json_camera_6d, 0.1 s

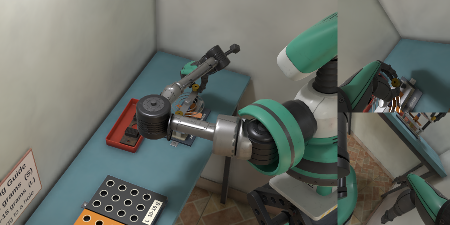R 465 98 1944, 0 71 70, -99 -12 12, 96, tips 15 -12 123, 21 106 124, 4 106 125, -12 107 122, -28 104 102. L 94 -90 1815, 1 71 70, 67 52 -53, 26, tips 15 -26 124, 23 -67 125, 6 -67 125, -10 -41 65, -21 -39 59. Base. Camera 2123, 0 -71 -70
{"right": {"position": [0.465, 0.098, 1.944], "rotation": [-0.172, 0.693, -0.700, -0.985, -0.120, 0.123], "gripper": 0.096, "thumb": [0.015, -0.012, 0.123], "index": [0.021, 0.106, 0.124], "middle": [0.004, 0.106, 0.125], "ring": [-0.012, 0.107, 0.122], "little": [-0.028, 0.104, 0.102]}, "left": {"position": [0.094, -0.090, 1.815], "rotation": [0.744, -0.472, 0.473, 0.668, 0.520, -0.533], "gripper": 0.026, "thumb": [0.015, -0.026, 0.124], "index": [0.023, -0.067, 0.125], "middle": [0.006, -0.067, 0.125], "ring": [-0.010, -0.041, 0.065], "little": [-0.021, -0.039, 0.059]}, "base": [0.000, 0.000, 0.000]}

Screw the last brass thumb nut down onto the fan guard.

{"right": {"position": [0.465, 0.098, 1.944], "rotation": [-0.172, 0.693, -0.700, -0.985, -0.120, 0.123], "gripper": 0.096, "thumb": [0.015, -0.012, 0.123], "index": [0.021, 0.106, 0.124], "middle": [0.004, 0.106, 0.125], "ring": [-0.013, 0.107, 0.122], "little": [-0.028, 0.104, 0.102]}, "left": {"position": [0.094, -0.090, 1.815], "rotation": [0.448, -0.621, 0.643, 0.894, 0.313, -0.320], "gripper": 0.019, "thumb": [0.015, -0.030, 0.124], "index": [0.023, -0.063, 0.125], "middle": [0.006, -0.062, 0.125], "ring": [-0.010, -0.041, 0.065], "little": [-0.022, -0.039, 0.059]}, "base": [0.000, 0.000, 0.000]}
